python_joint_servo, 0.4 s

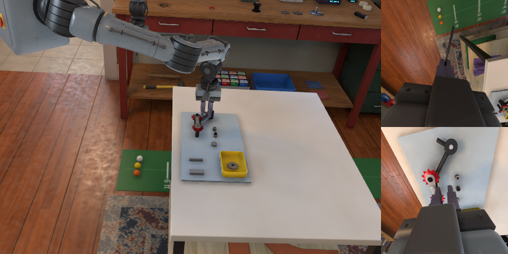R joints 70 43 -89 73 -73 -10 64, 533 -325 95, 0 0 -100, 81 -59 0, 17. L joints 74 31 -88 67 -78 -10 152, 568 248 129, 0 0 -100, 47 -88 0, 3. Torso joints 525. Base. Camera -372 -1293 984, 53 61 -59, 79 -61 7
right.servo_j([1.217, 0.745, -1.556, 1.271, -1.276, -0.183, 1.126])
right.gripper.move(0.017)
left.servo_j([1.289, 0.549, -1.539, 1.165, -1.364, -0.173, 2.659])
left.gripper.move(0.003)
torso.move(0.525)
base.move(0.000, 0.000, 0.000)

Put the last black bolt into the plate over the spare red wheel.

right.servo_j([1.193, 0.760, -1.572, 1.094, -1.210, -0.123, 0.941])
left.servo_j([1.288, 0.547, -1.539, 1.165, -1.364, -0.172, 2.659])
left.gripper.move(0.000)
